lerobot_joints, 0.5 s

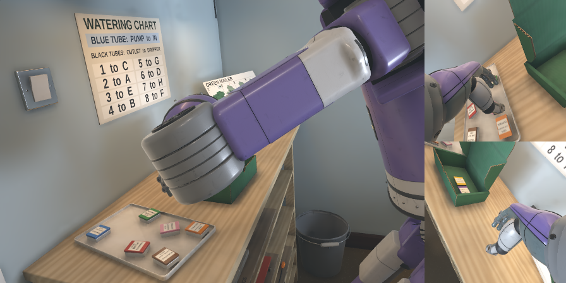R joints 1 67 14 112 77 -60 -18, 390 -377 905, -8 -4 -100, 86 50 -9, 46, tips 15 16 125, 24 77 125, 6 77 125, -10 41 66. L joints 83 47 -84 122 31 -76 74, 463 104 907, -1 0 -100, -99 11 1, 51, tips 15 -14 124, 24 -80 125, 6 -80 125, -10 -41 66. Torso joints 468. Base. Camera 100 700 1241, 39 -87 -30, -92 -38 -11
{"right_j1.pos": 0.8, "right_j2.pos": 66.7, "right_j3.pos": 14.1, "right_j4.pos": 111.9, "right_j5.pos": 76.5, "right_j6.pos": -60.1, "right_j7.pos": -17.9, "right_grip.pos": 48, "right_thumb_x.pos": 15.3, "right_thumb_y.pos": 15.6, "right_thumb_z.pos": 124.7, "right_index_x.pos": 24.0, "right_index_y.pos": 77.0, "right_index_z.pos": 125.2, "right_middle_x.pos": 6.4, "right_middle_y.pos": 76.8, "right_middle_z.pos": 125.0, "right_ring_x.pos": -10.1, "right_ring_y.pos": 40.6, "right_ring_z.pos": 66.1, "left_j1.pos": 82.9, "left_j2.pos": 46.7, "left_j3.pos": -83.6, "left_j4.pos": 121.9, "left_j5.pos": 31.0, "left_j6.pos": -75.6, "left_j7.pos": 73.6, "left_grip.pos": 53, "left_thumb_x.pos": 15.2, "left_thumb_y.pos": -14.1, "left_thumb_z.pos": 124.4, "left_index_x.pos": 23.8, "left_index_y.pos": -79.6, "left_index_z.pos": 125.2, "left_middle_x.pos": 6.4, "left_middle_y.pos": -79.7, "left_middle_z.pos": 125.0, "left_ring_x.pos": -10.2, "left_ring_y.pos": -40.6, "left_ring_z.pos": 65.9, "t1.pos": 467.6, "forward.pos": 0.0, "left.pos": 0.0, "turn_left.pos": 0.0}

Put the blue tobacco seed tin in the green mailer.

{"right_j1.pos": 0.8, "right_j2.pos": 66.8, "right_j3.pos": 14.2, "right_j4.pos": 112.0, "right_j5.pos": 76.6, "right_j6.pos": -60.2, "right_j7.pos": -17.9, "right_grip.pos": 48, "right_thumb_x.pos": 15.2, "right_thumb_y.pos": 15.9, "right_thumb_z.pos": 124.7, "right_index_x.pos": 23.2, "right_index_y.pos": 77.1, "right_index_z.pos": 125.2, "right_middle_x.pos": 6.7, "right_middle_y.pos": 77.5, "right_middle_z.pos": 125.5, "right_ring_x.pos": -10.1, "right_ring_y.pos": 40.6, "right_ring_z.pos": 66.1, "left_j1.pos": 87.4, "left_j2.pos": 47.7, "left_j3.pos": -83.1, "left_j4.pos": 98.1, "left_j5.pos": 43.0, "left_j6.pos": -56.5, "left_j7.pos": 54.1, "left_grip.pos": 52, "left_thumb_x.pos": 15.1, "left_thumb_y.pos": -13.5, "left_thumb_z.pos": 124.4, "left_index_x.pos": 23.8, "left_index_y.pos": -79.8, "left_index_z.pos": 125.2, "left_middle_x.pos": 6.4, "left_middle_y.pos": -80.4, "left_middle_z.pos": 124.9, "left_ring_x.pos": -10.2, "left_ring_y.pos": -40.7, "left_ring_z.pos": 65.2, "t1.pos": 466.9, "forward.pos": -0.1, "left.pos": -0.2, "turn_left.pos": 0.0}
